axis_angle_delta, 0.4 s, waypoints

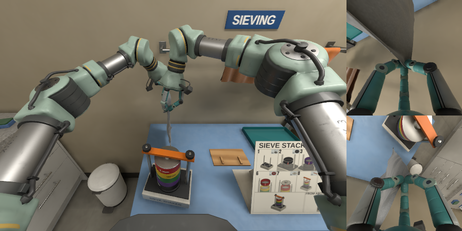R 545 24 1144, -9 21 -97, -2 98 21, 1, tips 0 -9 144, 7 4 143, -7 5 143. L 744 30 1168, 53 -40 -75, 10 90 -42, 0, tips 0 10 145, 5 -4 145, -5 -3 144. Base. Head 0 36. Camera 116 1 1422, 81 0 -59, 0 -100 0

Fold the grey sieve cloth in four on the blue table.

right position: 0.0 -1.3 -0.3; gripper: 0.0; thumb: 0.0 0.9 -0.4; index: -1.2 -0.7 -0.8; middle: 1.2 -0.8 -0.8
left position: 0.0 -1.3 -0.3; rotation: 0.12 -0.25 -0.96 0.6; thumb: 0.0 -1.0 -0.5; index: -1.3 0.8 -0.9; middle: 1.2 0.7 -0.7
base: 0.0 0.0 0.0
head: 0.0 -0.1
